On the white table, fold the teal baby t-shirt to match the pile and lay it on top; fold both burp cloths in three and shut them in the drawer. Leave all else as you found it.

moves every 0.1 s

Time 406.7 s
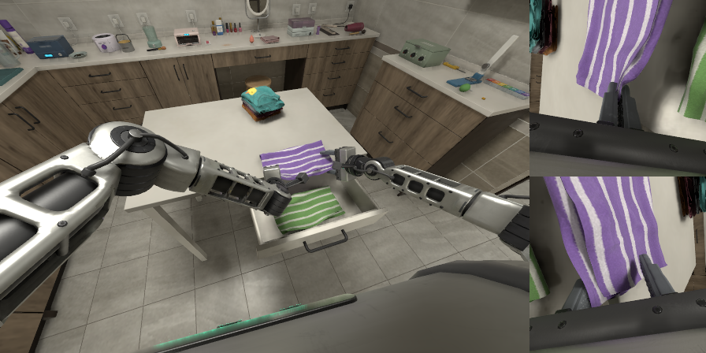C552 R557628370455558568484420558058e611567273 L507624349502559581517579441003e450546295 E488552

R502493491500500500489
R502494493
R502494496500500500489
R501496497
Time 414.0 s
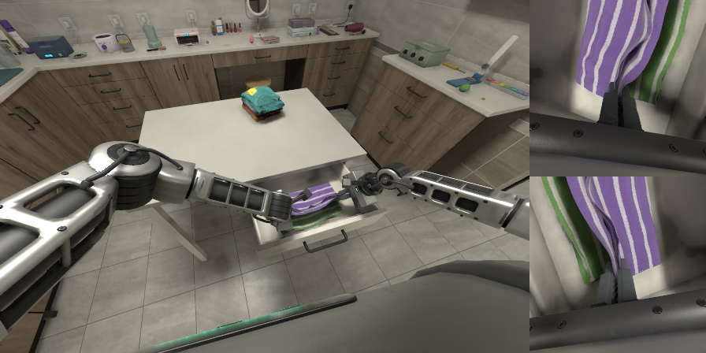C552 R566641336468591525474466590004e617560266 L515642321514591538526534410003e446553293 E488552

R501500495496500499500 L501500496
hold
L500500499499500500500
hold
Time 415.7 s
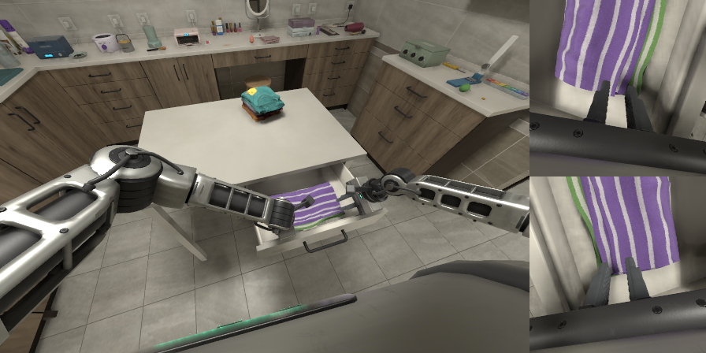C552 R568642329469593521474471592022e620556264 L517642313515593534526529408022e446554293 E488552

R502494492 L502494493
R502492493499500500500 L502492493499500500503
R501490495 L502490495
R501489496 L501489496
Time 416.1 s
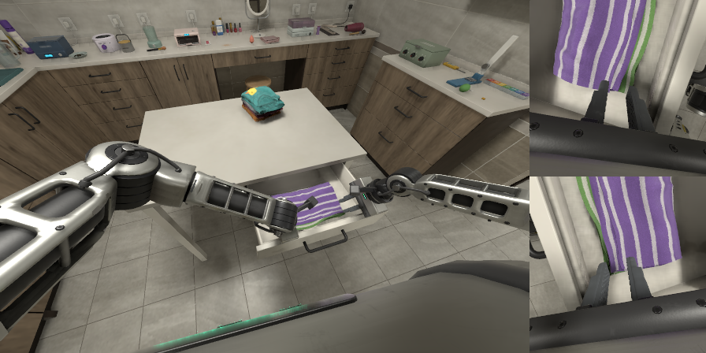C552 R569639326469593520474472592025e622551264 L517639311515593533526528408025e446553293 E488552

R501488497 L501488497
R501486498 L501486498
R500485499 L500485499e498488504
R500486499499500500506 L500485499500500500505e499487504
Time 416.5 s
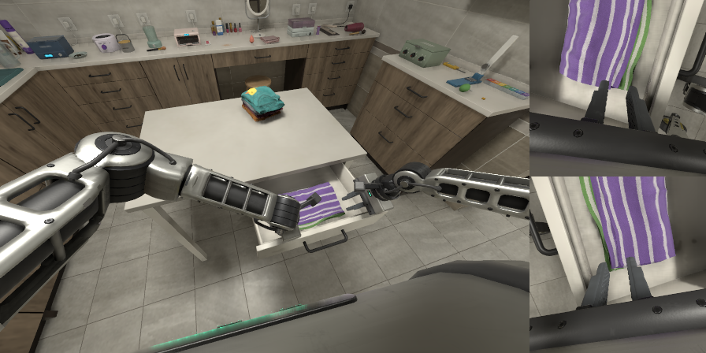C552 R569632325469593520474472592025e623545264 L518633310515593533526528408025e445549295 E488552

R500486500501500500500 L500486501501500500500
R499485503503500501509 L500486503503500500505
R499486505504500501500 L499486505504500501500
R498486507504500501504 L498486507504500502505
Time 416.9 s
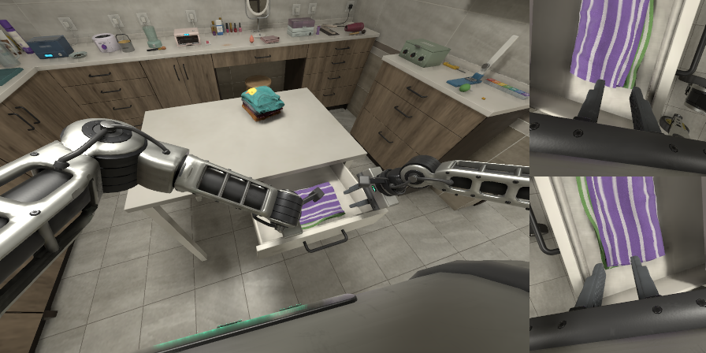C552 R569626326468592523474469591036e625538264 L517626311515592536526532409035e444544296 E488552

R498485509504500501500 L498485508504500501500
R497485510504500502500 L497485510504500501500
R498489508503500501500 L497489508503500501500
L499496503
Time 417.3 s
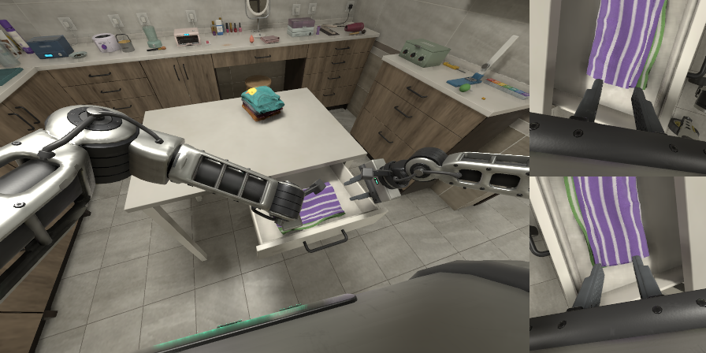C552 R568620329467590528475463589040e625535265 L516620314513590541525537411040e444540297 E488552

R500499501501500500500
R500500500
hold
L500500500500500500506
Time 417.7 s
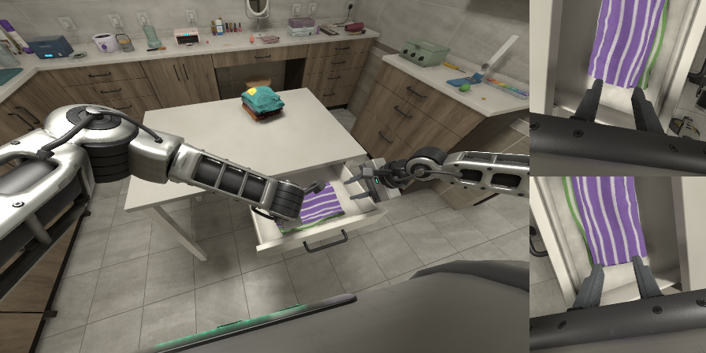C552 R568620330467590529475462589040e625534264 L516620315513590541525537411040e444540297 E488552

R498500491501499502500 L494498498
R494500476504497505497 L484495494499500501511
R490500468505496507500 L477493492498499501500
R490500467505496508500 L475493491497499501506
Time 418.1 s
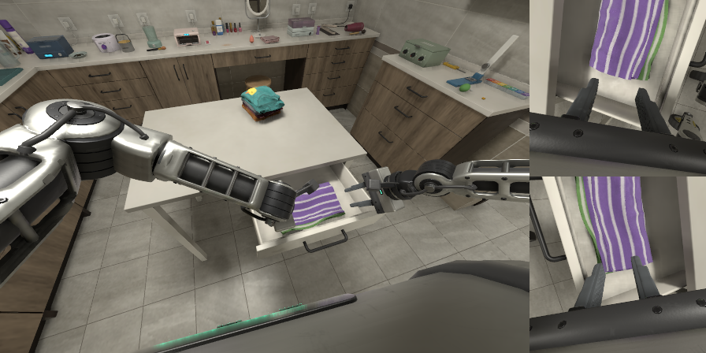C552 R566620321460586531474456586037e625525265 L510618312512591540526536410051e438538297 E488552

R492500472505497508500 L479494492497500501500
R494500479504498506500 L484495495498500501500
R494500483503498505500 L487497495
R494501484502498504497 L487497495498500501506
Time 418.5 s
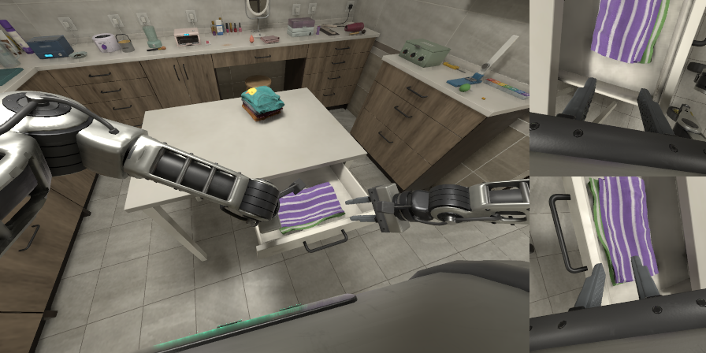C552 R563620312452580535475449582037e625521262 L503616310511592537525534409057e431536296 E488552

R496502485502498504500 L487497496
R496502486502498504500 L488496496499500500500e491492498
R496502486503498504500 L489497496499500500500
R496501486503498504500 L488497496498500501506
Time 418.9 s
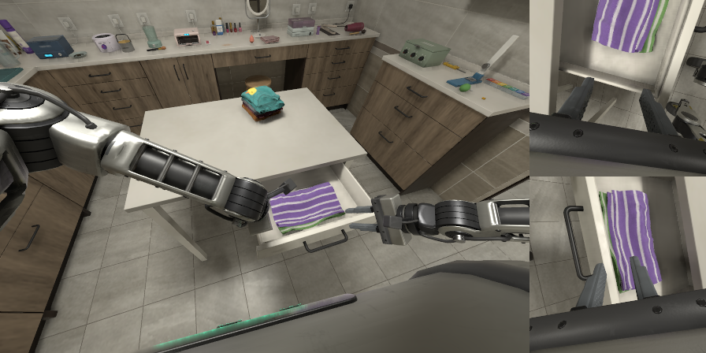C552 R561620305445575537476444579034e627523256 L497614308511593535525532409063e426533295 E488552

R495502484503497505500 L484495494498500501500
R494503481504496507496e502508489 L478494492498499501506
R494503482505496508500e502508492 L476493491497499501500
R494503484505497508500e500506501 L476493492497500501506
